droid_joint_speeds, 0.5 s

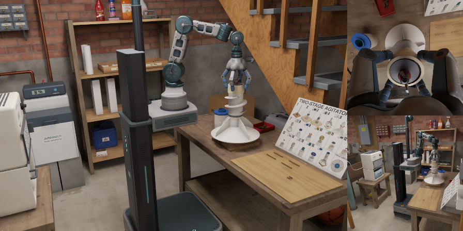R joints -65 102 9 104 -1 67 107, 414 -57 334, 0 0 -100, -80 -60 0, 89, tips 0 -54 157, 54 0 157, 0 54 157, -54 0 157. Torso joints 596. Base. Camera -532 -1426 712, 36 88 -31, 92 -39 -5

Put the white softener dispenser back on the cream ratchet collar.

[0.05, -0.20, -0.21, -0.24, -0.02, 0.45, 0.17, 0.18, 0.000, -0.044, 0.000, 0.043, 0.000, 0.000, 0.000, 0.043, 0.000, -0.043, 0.000, 0.000, 0.000, 0.000, 0.000, 0.000]
